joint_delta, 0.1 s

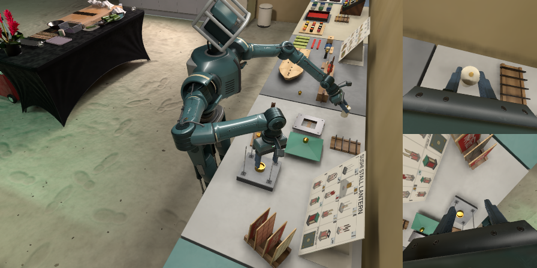R joints 116 76 -103 107 -80 100 -104, 401 -388 324, -1 0 -100, -70 -71 0, 66. L joints 84 42 -118 54 86 -18 26, 702 399 122, 71 -1 -71, 0 -100 1, 37. Torso joints 488. Base. Camera 492 -1108 1086, -34 67 -66, 91 42 -4

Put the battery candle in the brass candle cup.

L499500501498502500497490 B500500500
